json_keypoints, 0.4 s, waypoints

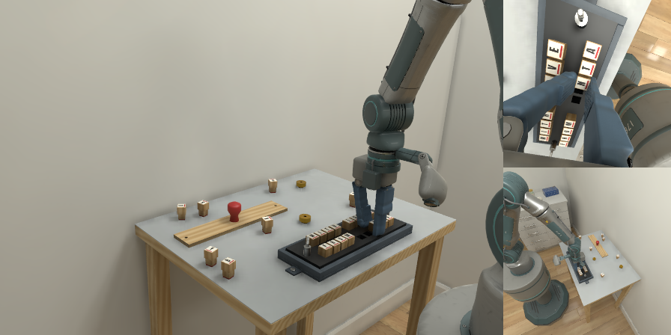R 371 -218 37, -3 1 -100, -99 12 3, 19. Camera -35 643 494, 63 -70 -34, -74 -67 2
{"arm": {"points": [374.5, -218.5, 157.3, 390.0, -219.9, 36.8, 351.8, -215.2, 38.0]}}

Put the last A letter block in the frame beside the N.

{"arm": {"points": [374.3, -218.4, 158.7, 397.3, -220.8, 38.0, 344.2, -214.3, 39.6]}}
